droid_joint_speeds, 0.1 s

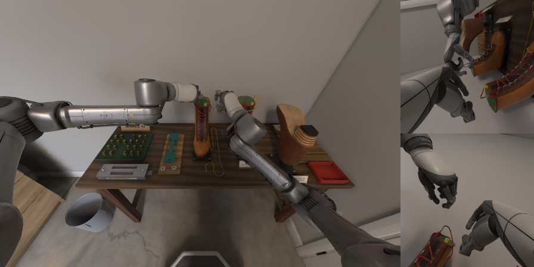R joints 31 29 -34 116 -18 -39 55, 700 -76 303, 80 35 -49, 46 18 87, 6, tips 17 35 122, 19 67 124, 6 47 80, -11 44 71. L joints 76 58 -77 118 18 -31 3, 709 38 335, 91 -9 -41, 8 100 -4, 6, tips 17 -35 122, 18 -67 124, 7 -47 80, -11 -43 71. Torso joints 671. Base. Head 0 42. Camera 140 0 617, 74 0 -67, 0 -100 0

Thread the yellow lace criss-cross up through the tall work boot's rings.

[-0.02, 0.15, -0.07, 0.08, 0.15, 0.05, -0.03, 0.94, 0.000, 0.000, 0.000, 0.000, 0.000, 0.000, 0.000, 0.000, 0.000, 0.000, 0.000, 0.000, -0.09, 0.00, 0.11, 0.06, 0.02, -0.07, 0.17, 0.95, 0.000, 0.000, 0.000, 0.000, 0.000, 0.000, 0.000, 0.000, 0.000, 0.000, 0.000, 0.000, 0.001, 0.000, 0.000, 0.00, 0.00, 0.00]
